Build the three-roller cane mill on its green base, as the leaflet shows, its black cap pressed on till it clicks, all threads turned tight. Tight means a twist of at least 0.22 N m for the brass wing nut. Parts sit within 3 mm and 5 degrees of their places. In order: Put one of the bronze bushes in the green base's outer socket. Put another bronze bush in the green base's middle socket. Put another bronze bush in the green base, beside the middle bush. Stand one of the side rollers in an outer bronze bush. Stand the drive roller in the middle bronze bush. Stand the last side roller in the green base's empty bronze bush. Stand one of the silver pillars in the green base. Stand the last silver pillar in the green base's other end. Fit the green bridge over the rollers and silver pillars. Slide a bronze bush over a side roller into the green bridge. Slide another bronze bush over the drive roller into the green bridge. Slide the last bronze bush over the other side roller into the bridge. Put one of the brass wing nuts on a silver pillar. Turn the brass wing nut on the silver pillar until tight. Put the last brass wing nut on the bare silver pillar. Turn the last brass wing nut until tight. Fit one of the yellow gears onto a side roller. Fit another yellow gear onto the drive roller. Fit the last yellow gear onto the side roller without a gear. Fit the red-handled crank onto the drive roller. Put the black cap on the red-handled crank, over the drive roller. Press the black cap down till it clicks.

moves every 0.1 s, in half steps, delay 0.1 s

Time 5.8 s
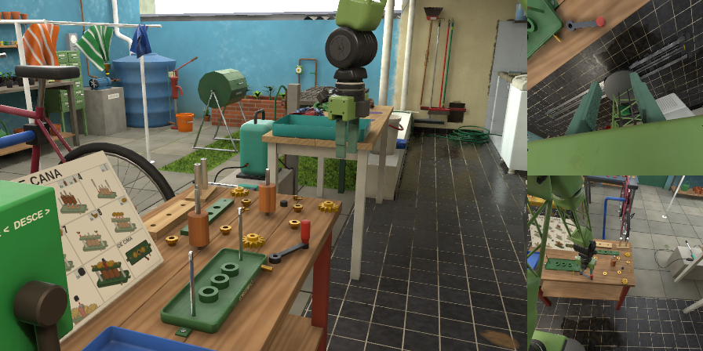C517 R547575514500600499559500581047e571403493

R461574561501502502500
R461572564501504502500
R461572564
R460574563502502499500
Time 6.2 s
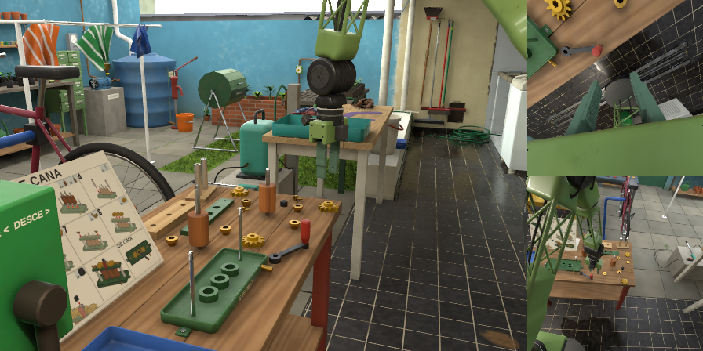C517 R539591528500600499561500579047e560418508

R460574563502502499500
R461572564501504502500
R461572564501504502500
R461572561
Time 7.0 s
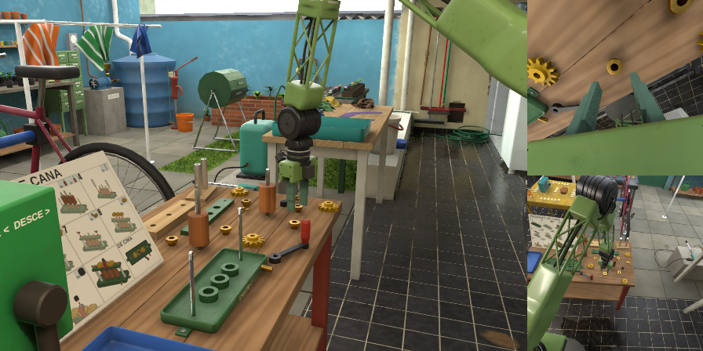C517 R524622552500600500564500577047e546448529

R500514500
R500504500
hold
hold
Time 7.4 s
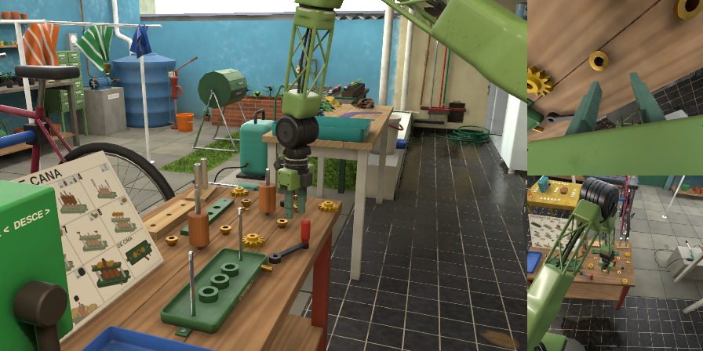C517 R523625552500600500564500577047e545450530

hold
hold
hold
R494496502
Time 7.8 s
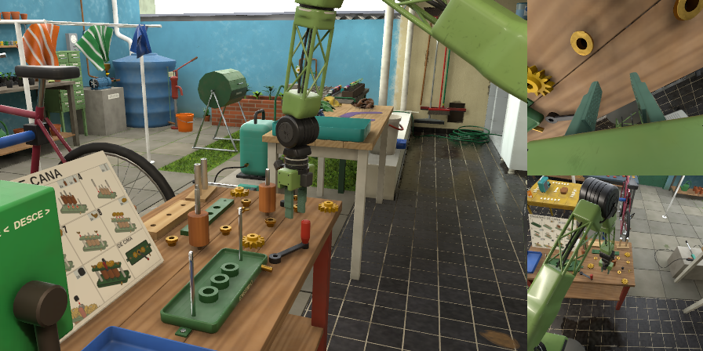C517 R523625552500600500564500577047e545450530

R483492504
R462490508
R446492512
R443496511
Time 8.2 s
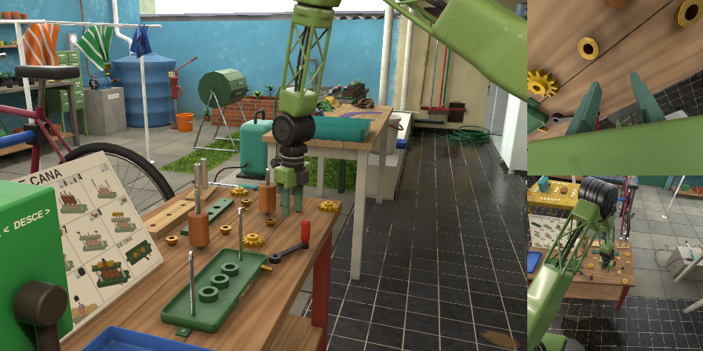C517 R518623553500600500564500577047e542450528

R452500510
R469508508
R485516503
R496512501
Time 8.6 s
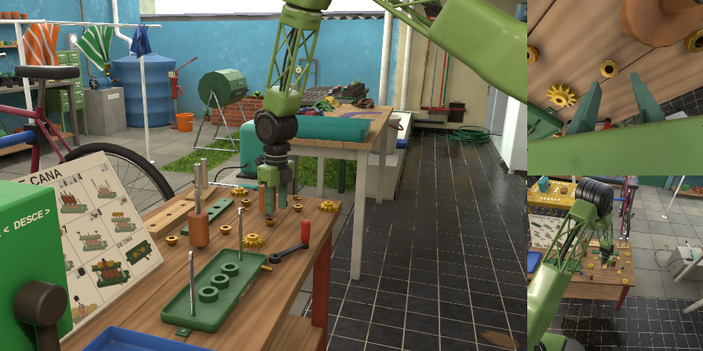C517 R509624555500600500564500577047e539453527

hold
hold
R496494501500508500500
R491488501500516500500
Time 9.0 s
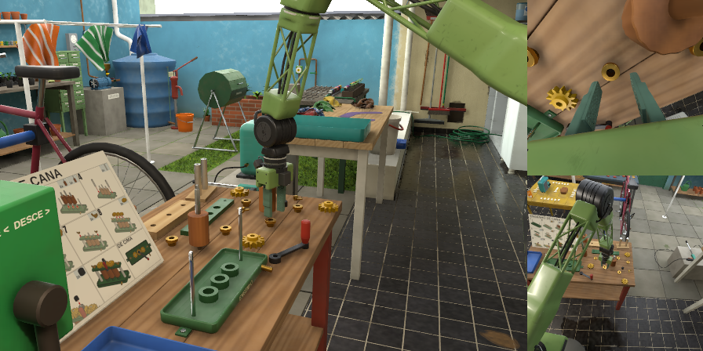C517 R509625555500600500565500576047e539453527

R489488502500522500500
R489494502500524500500
R491506501500516500500
R496514501
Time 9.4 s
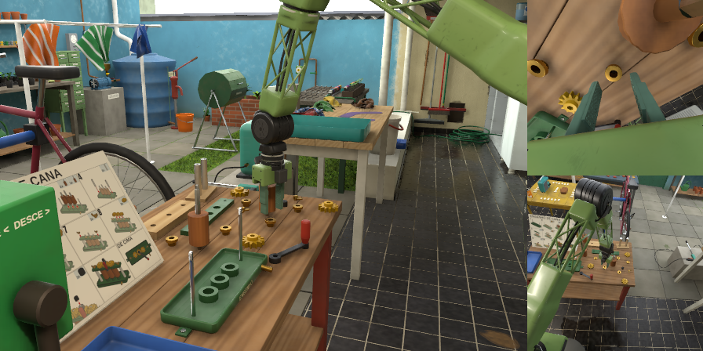C517 R506623556500600500576500565047e538453526

R498512501500502500500
hold
hold
hold
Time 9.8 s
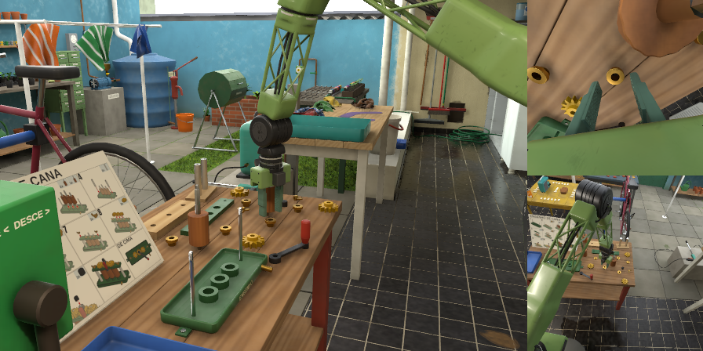C517 R506625556500600500577500564047e537454526

hold
hold
R500514500
R498528501
R498534501
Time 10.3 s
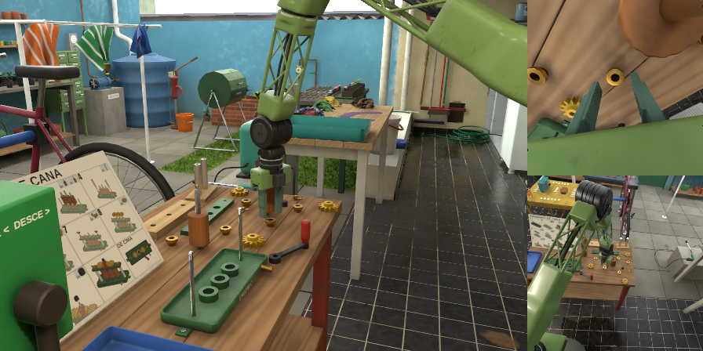C517 R506628556500600500577500564047e536457527

R500528500
R500516500
hold
hold
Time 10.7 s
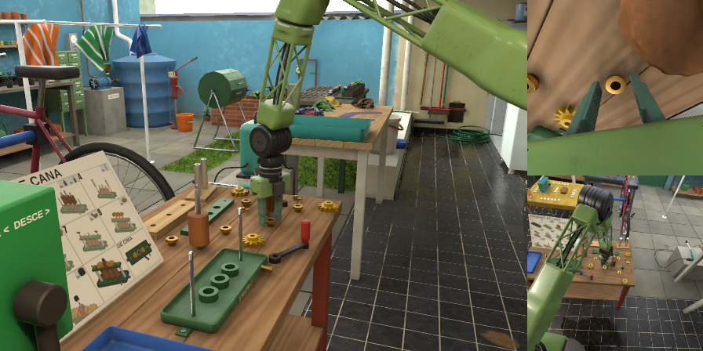C517 R506632556500600500577500564047e535460529

R502498499500500500460
R500500500500500500460
R500500500500500500460
R500500500500500500468
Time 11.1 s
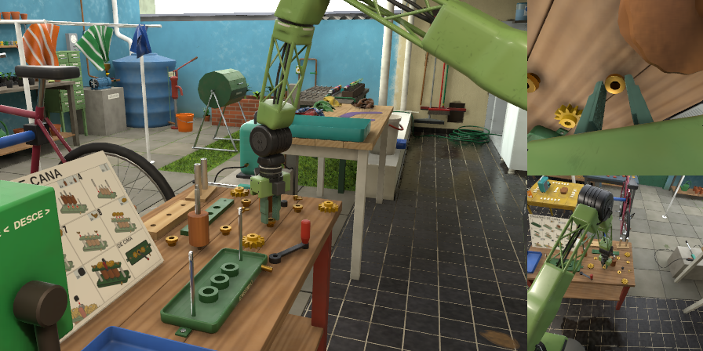C517 R506632556500600500577500564031e535460529

hold
hold
R500484500
R500462500
R499432491
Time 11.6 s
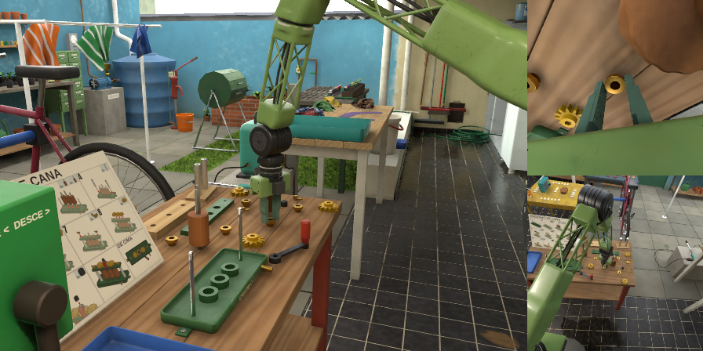C517 R506629556500600500577500564031e536457527

R494412480500498500500
R486408461500490500500
R481420446500480500500
R474438428499472498500
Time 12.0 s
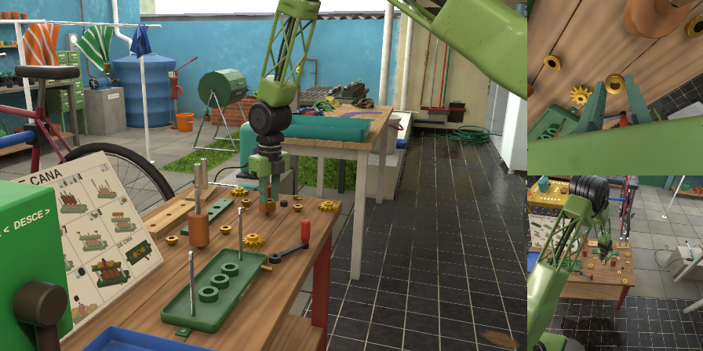C517 R504611550499600500573500568031e540441516

R471448416499466498500
R469460406500464500500
R467464402500464500500
R465468401497464499500
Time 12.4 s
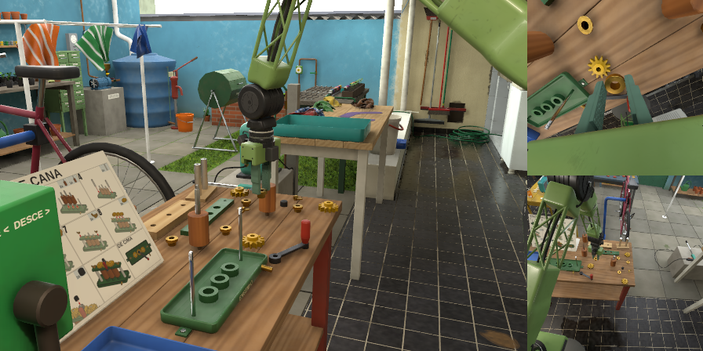C517 R498601531500600501554500584031e537432500

R465468401497466499500
R467468399500466500500
R467466399500466500500
R465466401500466500500
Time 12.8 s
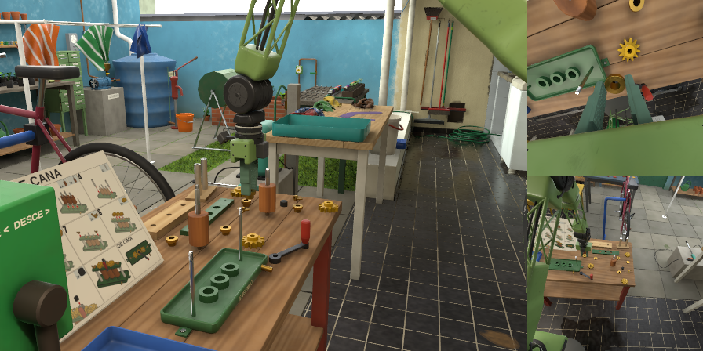C517 R491594509500600500530500595031e534425483

R465468401498464501500
R465470401498464501500
R465474403500464500500
R468484408500464500500
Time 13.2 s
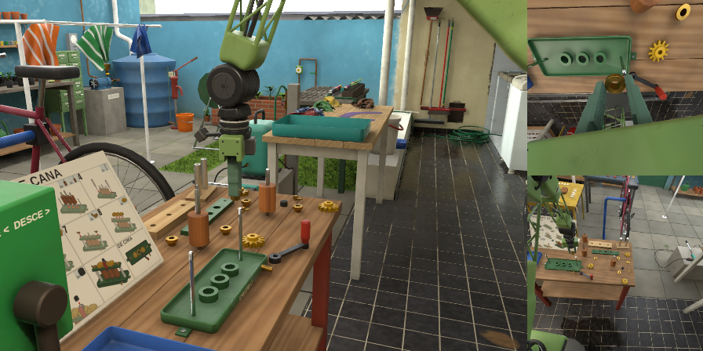C517 R483587488500600500504500600031e532420467

R473496415499464498500
R475508426499464498500
R476520432498464501500
R480536437498474501500
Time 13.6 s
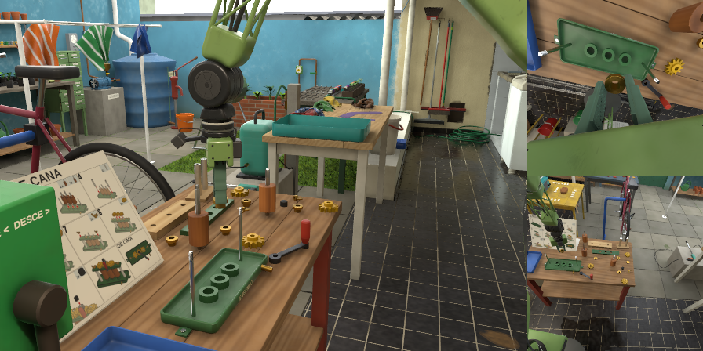C517 R477587470500600500476500597031e527421455

R480554441500484500500
R481578450
R486594461
R492598477
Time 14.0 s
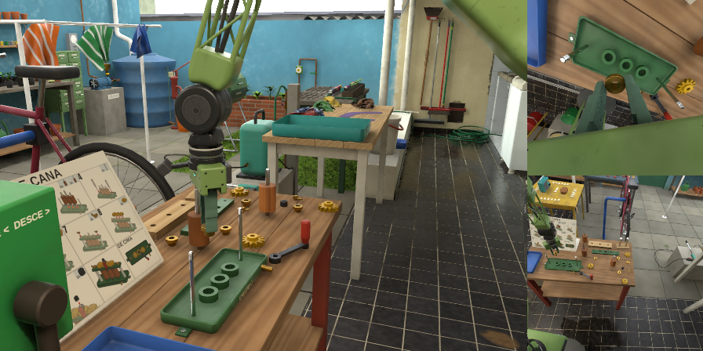C517 R473601458500600500466500594031e515433449

R495588489
R499564496
R500540500
R502516499
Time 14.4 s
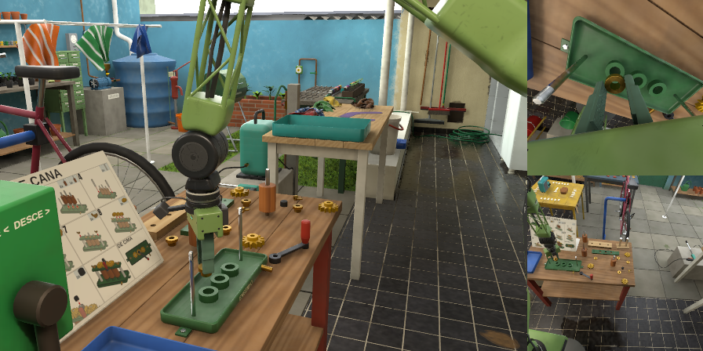C517 R472618456500600500466500594031e506444450

R500504500
R500500500
hold
hold
hold
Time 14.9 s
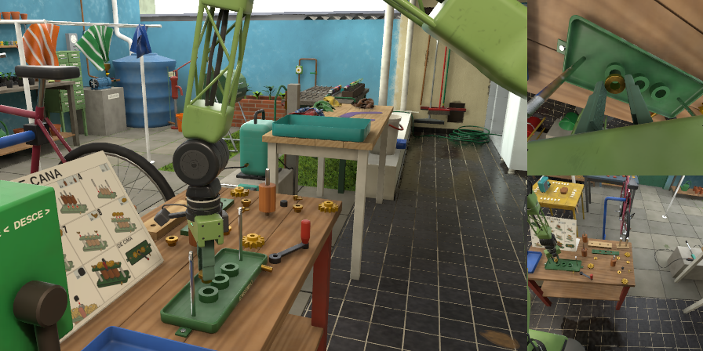C517 R472619456500600500466500594031e506445450

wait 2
R503514501
R506526501
R504530499
R502522499
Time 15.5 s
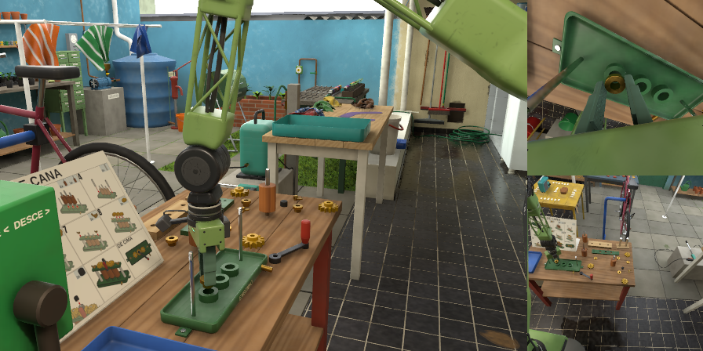C517 R473623456500600500466500594031e503449450

R500522500
R500522500
R500512500
R500502500
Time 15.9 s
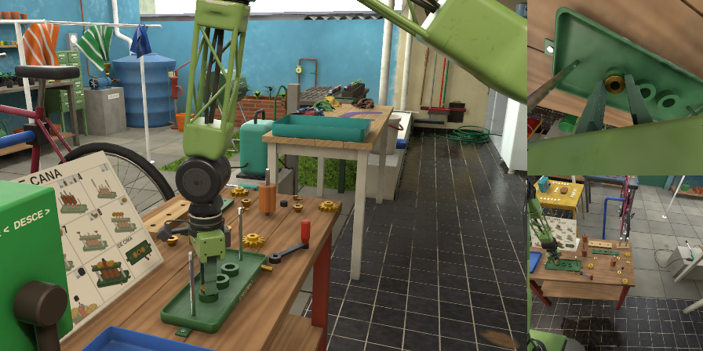C517 R473627456500600500466500594031e501452451

hold
hold
R500500500500500500510
R500500500500500500508
hold
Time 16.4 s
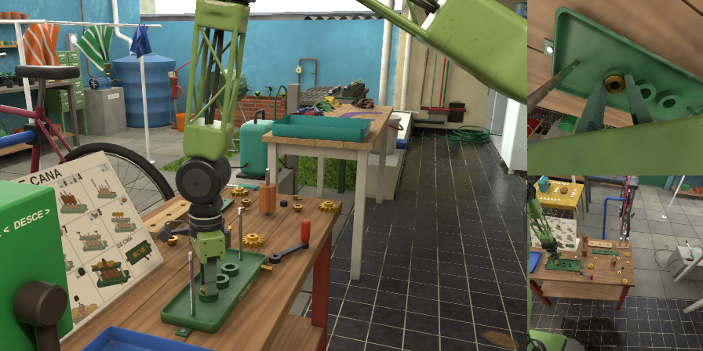C517 R473627456500600500466500594038e501452451

hold
R500492500
R500476500
R499456506500496500500
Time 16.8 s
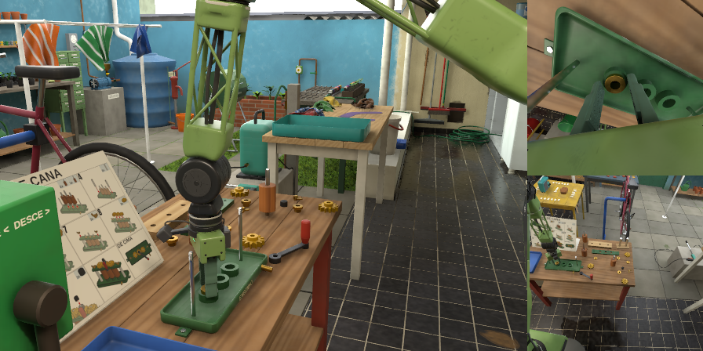C517 R473626456500600500466500594039e502450450

R492436517500492500500
R483432535500478500509
R474438555500454500500
R466450573500436500500
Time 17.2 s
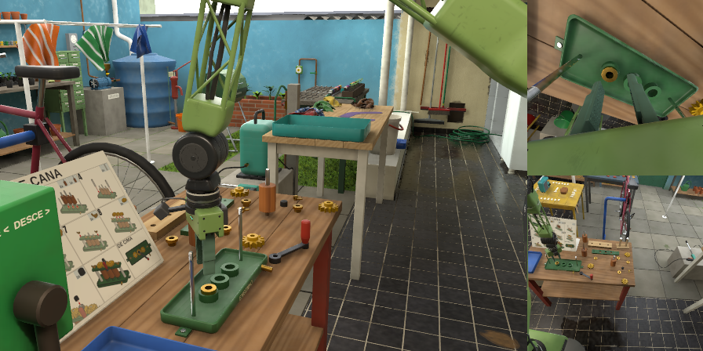C517 R471613461500600500454500589045e510440454

R463458582500432500500
R460460584500432500500
R458460585500432500500
R458460585500430500500
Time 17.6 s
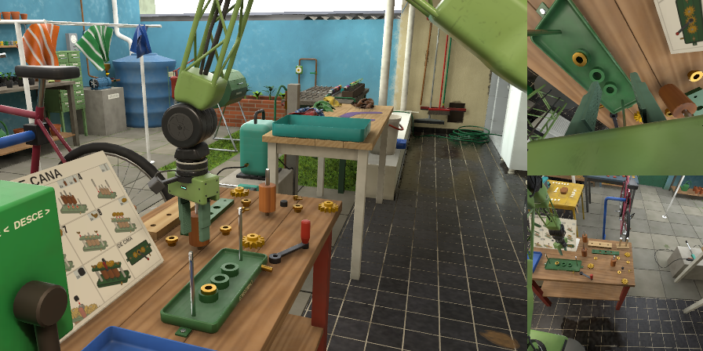C517 R462604478500600500417500555048e515438465

R461462586501430502500
R461466583501432502500
R464472579500432500500
R465482574500430500500
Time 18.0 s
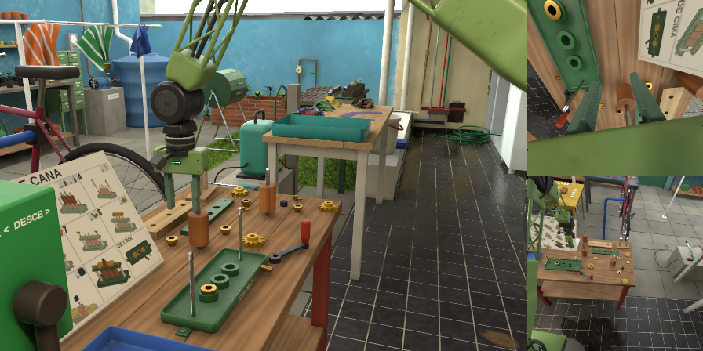C517 R454595497500600500400500507048e517439474

R468490567501430502500
R471500562501432502500
R474510555500432500500
R475528553500444500500
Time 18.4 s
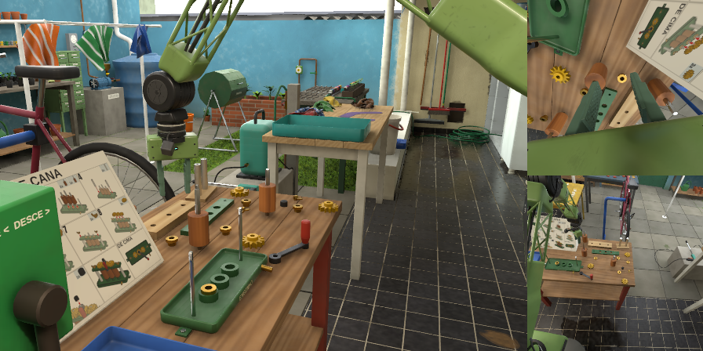C517 R447594511500600500410500456048e516444482

R475546553501464502500
R477568549501482502500
R482586538
R488592525500498500500
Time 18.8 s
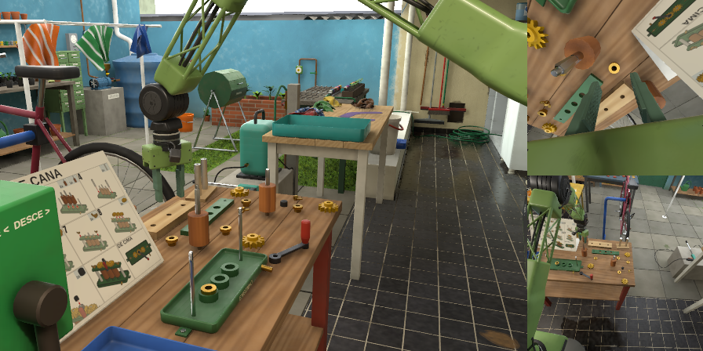C517 R442606522500600500423500436048e510458490

R494590513
R497570507
R498546501
R500524500
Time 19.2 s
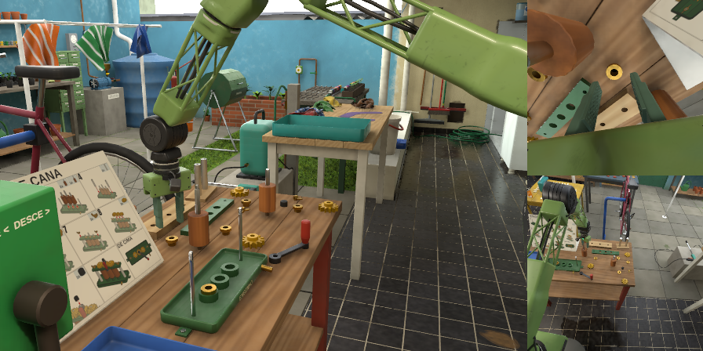C517 R440623525500600499424500436048e505470494

R502510499
hold
hold
hold
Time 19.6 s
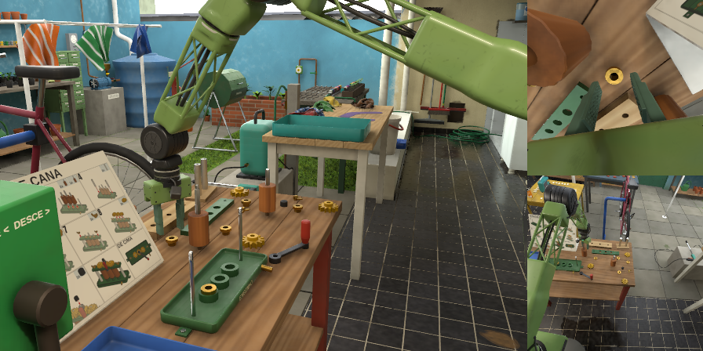C517 R441625524500600500424500436048e505470494

R502516499
R503528498
R503534498
R502528499
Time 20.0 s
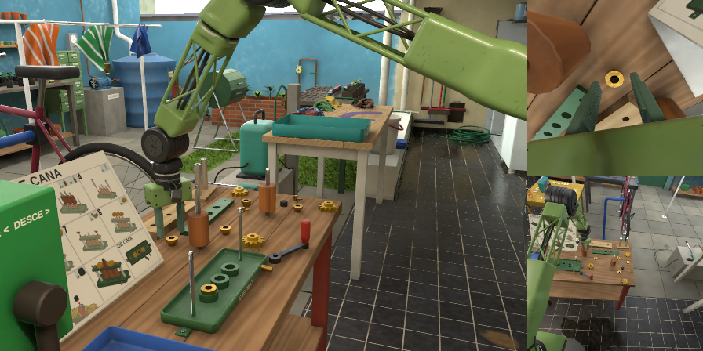C517 R441629524500600499424500436048e503474494

R500518500
R500506500
hold
R500498500500500500460
